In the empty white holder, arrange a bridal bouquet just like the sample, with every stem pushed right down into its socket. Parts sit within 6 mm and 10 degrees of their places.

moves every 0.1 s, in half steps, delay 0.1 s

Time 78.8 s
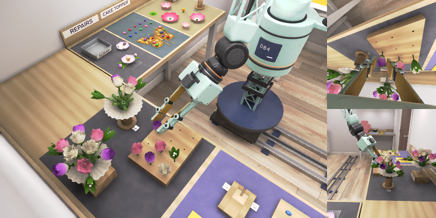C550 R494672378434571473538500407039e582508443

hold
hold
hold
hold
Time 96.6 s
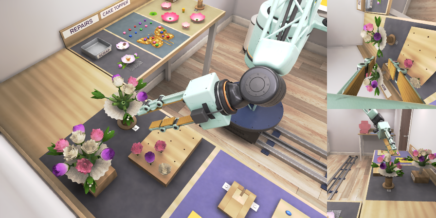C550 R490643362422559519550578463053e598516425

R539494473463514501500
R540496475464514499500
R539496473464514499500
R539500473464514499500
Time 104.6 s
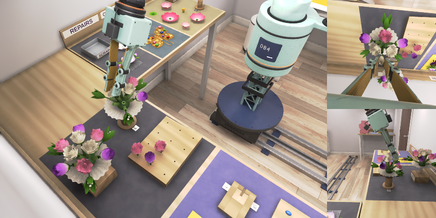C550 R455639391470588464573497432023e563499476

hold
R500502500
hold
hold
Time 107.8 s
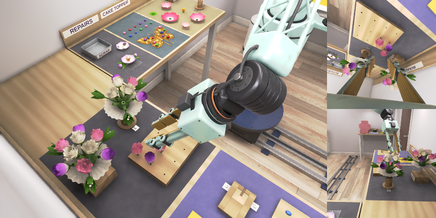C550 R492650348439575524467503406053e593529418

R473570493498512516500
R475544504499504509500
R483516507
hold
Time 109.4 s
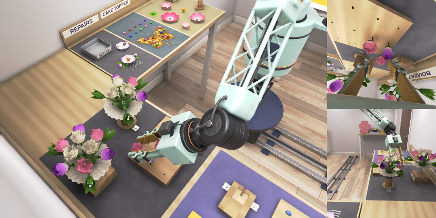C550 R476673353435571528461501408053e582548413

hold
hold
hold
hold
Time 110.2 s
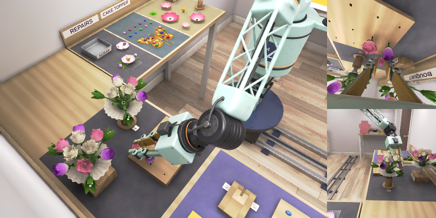C550 R475673353435571528461500408025e582548413

hold
R500492500
R500480500
R500452500
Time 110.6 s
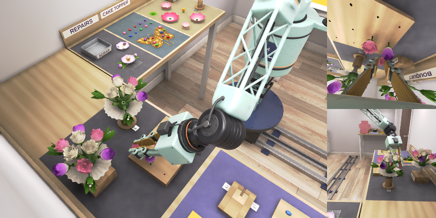C550 R475671353435571528461500408023e582547414

R499428502498500499500
R492404511497500498500
R482392522496502492500
R470392532496502485500
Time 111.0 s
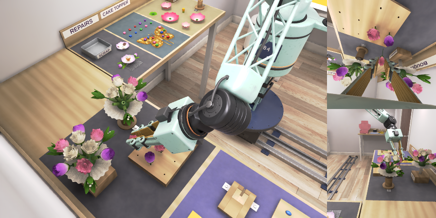C550 R474653355436572526462499408023e583535420

R459396537497500480500
R453404542496500478500
R449406547495498477500
R446412555492496477500
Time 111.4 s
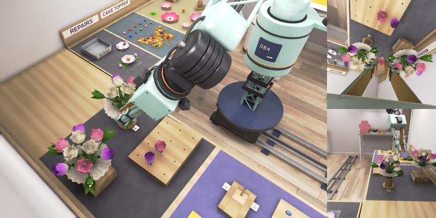C550 R465633363447582524462502407023e577524432

R443418560492494477500
R440428568489492477500
R435440574489492477500
R431458583489492477500
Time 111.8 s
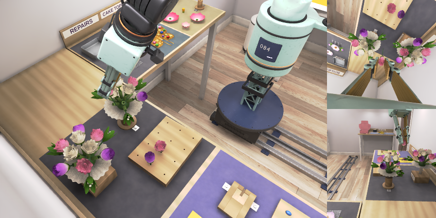C550 R453617377460590515467501405023e568517447

R430480585489492477500
R433514587490490476500
R442542581490488476500
R461572565493490478500
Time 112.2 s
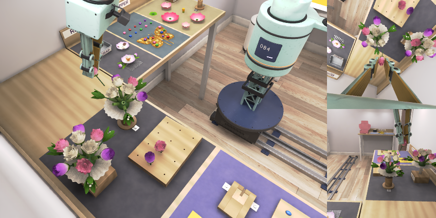C550 R440618394476597506475499403023e553519460

R480586545497492480500
R501580523500494486500
R514560508503496490500
R517534500503498495500
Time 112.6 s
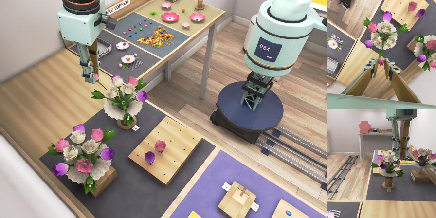C550 R439634400487599503479501402023e545527463

R511518498
R506506499
hold
hold
R503504500498498499500
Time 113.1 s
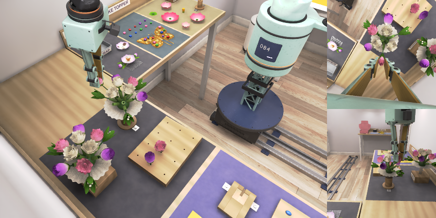C550 R440636400487599505480502402023e545527462

R507508497
R512516496
R516520494
R520524497
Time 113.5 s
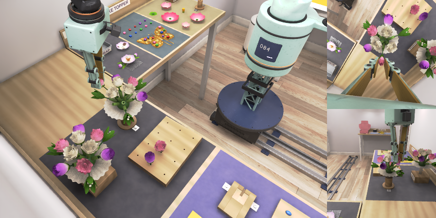C550 R442639399488599504480501402023e546526462

R520522497
R515518496
R511514495
hold
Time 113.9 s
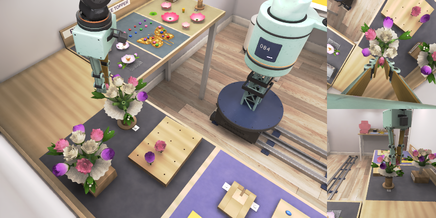C550 R445643399488599504480501402023e548525461

R503502500
hold
hold
hold
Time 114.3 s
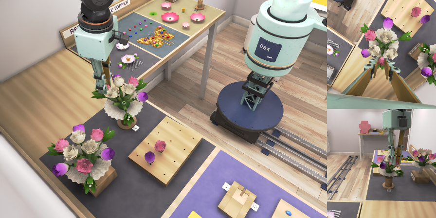C550 R446643399488599504480501402023e548525461

R500502500501500498530
hold
R500502500500500500500
hold
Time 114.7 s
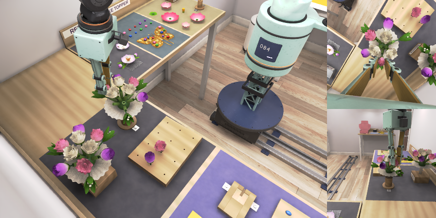C550 R446644399488599504480502402040e548525461

hold
hold
hold
hold
R501484498
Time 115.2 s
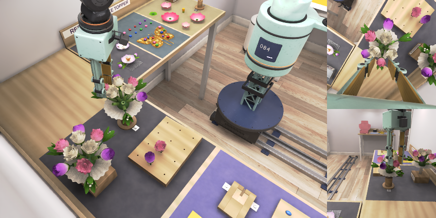C550 R446643399488599504480502402053e548525461

R504466498
R512434496499498502500
R523418492497494505489
R544420482493484510500
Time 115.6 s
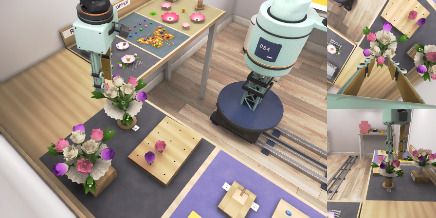C550 R448632398486599503482500402052e552518463

R563440474491474516500
R570470471489470519500
R567488472489468519500
R560502474489468519500
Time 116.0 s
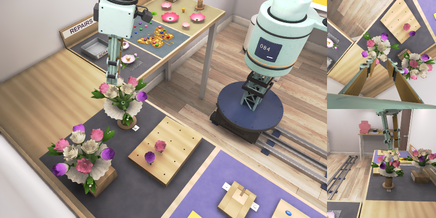C550 R461624392474596492503492400042e568499468

R560512471490468517500
R560516471490468517500
R557522472489468519500
R557526472489470519500
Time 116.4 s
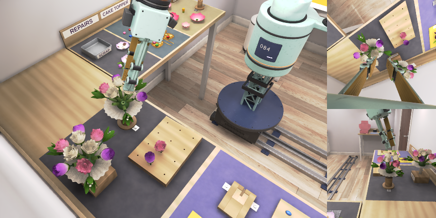C550 R473628386464590478527487405042e579489471

R557530472489470519500
R554536469491470520500
R551540470489470522500
R552542466489470522500
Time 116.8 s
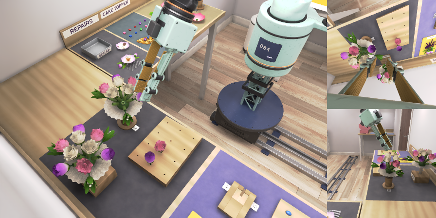C550 R484634380456582463549487414042e585486471

R549548466489470522500
R547552465490472525500
R551560460490474525500
R538560456489474526500
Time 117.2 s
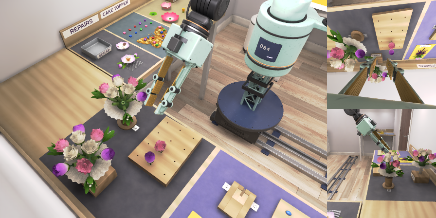C550 R494644373451570448567492426042e584489466

R530564455489474526500
R515572444489478522500
R501574440491484516500
R489558450494490508500
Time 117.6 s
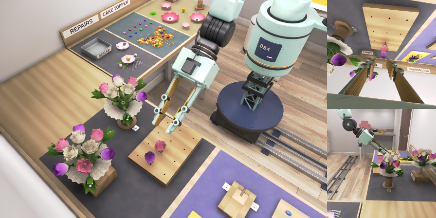C550 R498658362450559437578499437042e577503454

R485534470
R488510486
R493504495500500500500
R497500500
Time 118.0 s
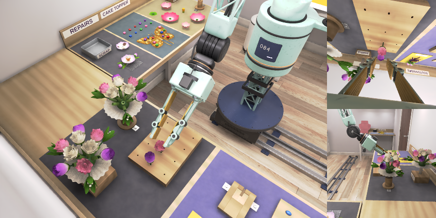C550 R496663358450557435579500439042e574508450

hold
hold
hold
R489512487
R478526472
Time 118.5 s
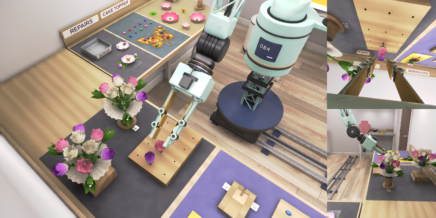C550 R496663358450557435579500439042e573509450

R469538461
R470536459
R473528466
R478524472500500500472
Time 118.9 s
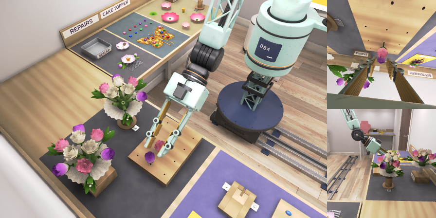C550 R490670350450558435579500439042e569518444

R486512482
R493510490
hold
hold
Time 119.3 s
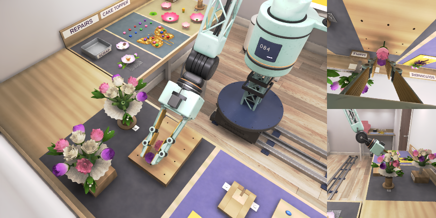C550 R487672346450558435579500439030e568520443

hold
hold
hold
R500504500500500500500
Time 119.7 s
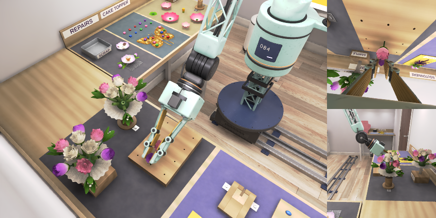C550 R487673346450557435579500439019e568521443

hold
hold
R500496500
R500482500
R499454502
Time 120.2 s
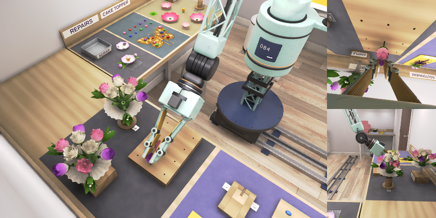C550 R487672346450557435579500439017e568520443

R495428504
R479412509507502497500
R458406514515506493500
R445416515524508490500
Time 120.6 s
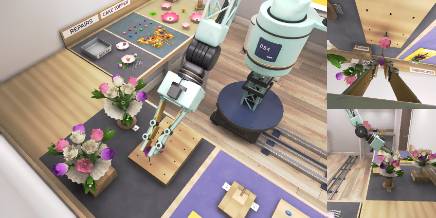C550 R484657348450559437579501438018e573508450

R442428513529508486500
R437440512533508484500
R432444516533510484500
R429450521532512483500
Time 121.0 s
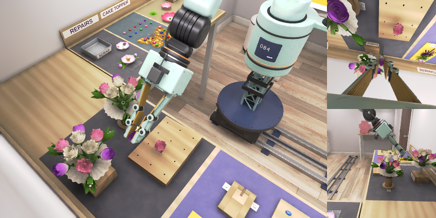C550 R473643350454576454576507435018e575504454

R421458528530514485500
R426466528529514486500
R426472531529514486500
R431482532528516485500
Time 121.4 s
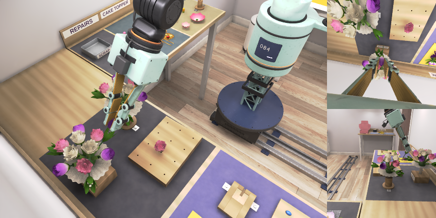C550 R457634356461589475571512431018e566513451

R436492535525516486500
R441502541524516487500
R450518553524516487500
R462534561525516486500
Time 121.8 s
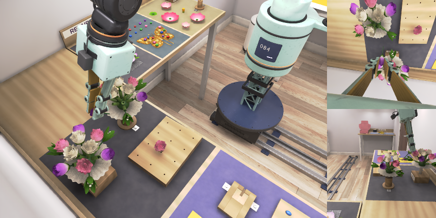C550 R444631364471596495565516426018e554533446

R482544556520512485500
R501544543515508489500
R511534525509504494500
R512520514
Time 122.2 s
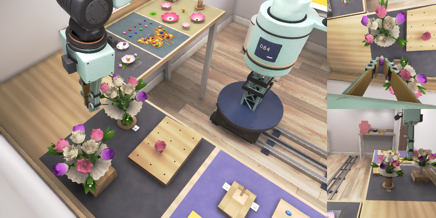C550 R442640375480598509560519423018e548544445

R507510505
hold
R501502498
hold
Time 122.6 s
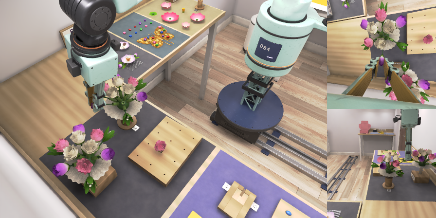C550 R443641376480598510560520423018e548543445

R500500500
R500504503
R501506506500502500500
R506510512500504500500
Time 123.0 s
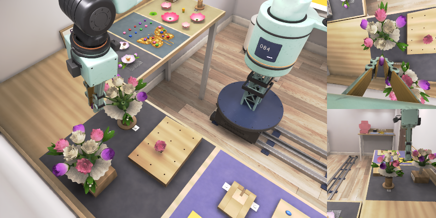C550 R443641376480598510560520423018e548543445

R513516516
R518520520
R517518517
R515514513
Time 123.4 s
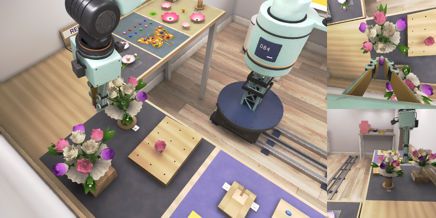C550 R445645380480597510559520422018e550537447

R510512510
R505506506
hold
hold
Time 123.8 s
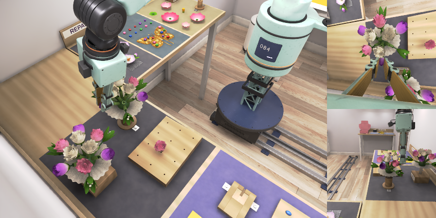C550 R447646381480598510559520422018e551535448

R502502501500500500527
hold
hold
R500502500501500498500
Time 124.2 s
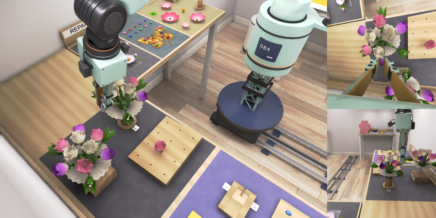C550 R447647382480597509559520422024e551534448

hold
hold
hold
hold
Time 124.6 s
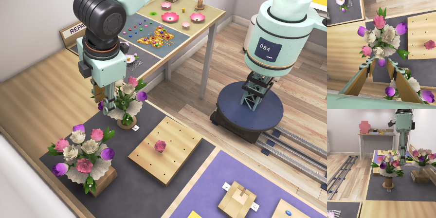C550 R447647382481598510559520422045e551535448

R503486500
R507468497
R516438494499498502500
R526420491498498503508
R545424492493494507500
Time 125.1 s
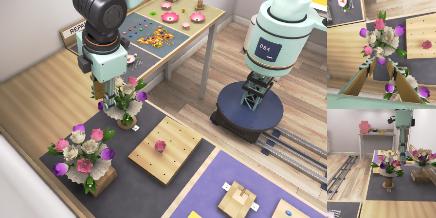C550 R449638381480597509560520422045e555528449

R558440495489490509500
R568460497485488511500
R574474496482486512500
R581492496479486512500
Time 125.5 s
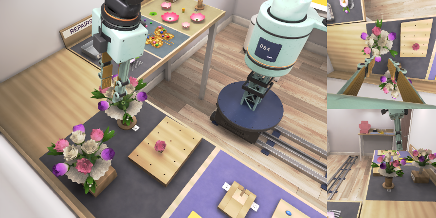C550 R461627379472596499563518425053e569505457

R588504497476484513500
R594516498474484513500
R594530498472484512500
R596542497470484511500
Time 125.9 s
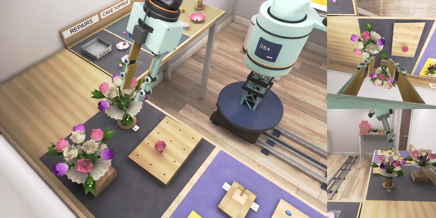C550 R482630379461589476571512430053e585488467

R589556492470486511500
R583564490470486511500
R573576483471488509500
R562584478474490509500
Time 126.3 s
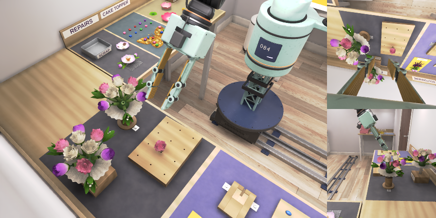C550 R497640377457579456577506436053e588485469

R555594461480492503500
R518588457487494501500
R494566464491496499500
R486542471
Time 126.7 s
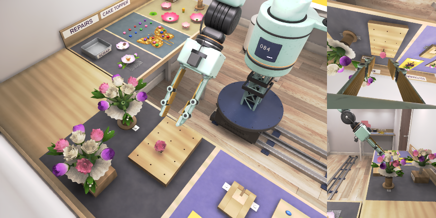C550 R505657371456571445578501438053e582496458

R489516487
R495506497
hold
hold
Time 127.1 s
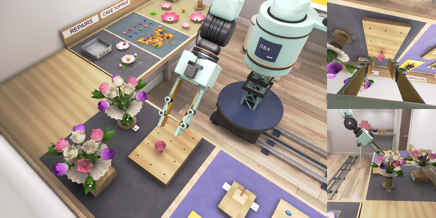C550 R503661368457570444579500439053e580498457

R489514487
R481530474
R474546464
R473546466
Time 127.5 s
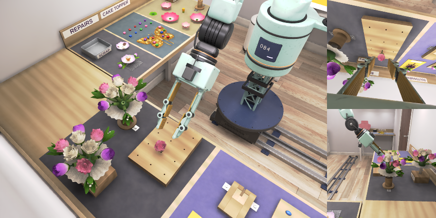C550 R501665364457571444579500439053e576503453

R475538470
R480530476499500502464
R489518485
R493510490
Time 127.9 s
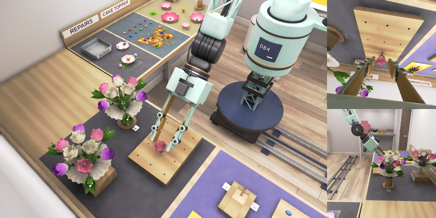C550 R496673358457571444579500439045e573510449

R498506496500500500500
R500504500
hold
hold
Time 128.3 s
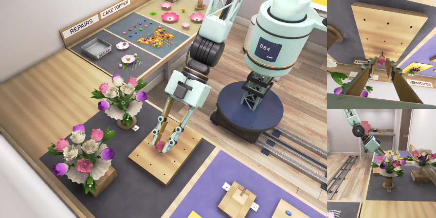C550 R496673358457571444579500439031e572511448

hold
hold
hold
hold
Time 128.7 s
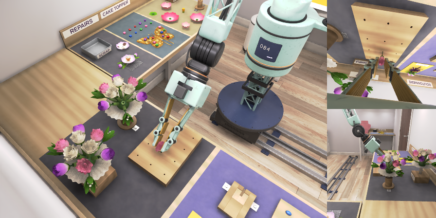C550 R496673358457571444579500439022e572511448

hold
R500494500
R500482500
R502456501
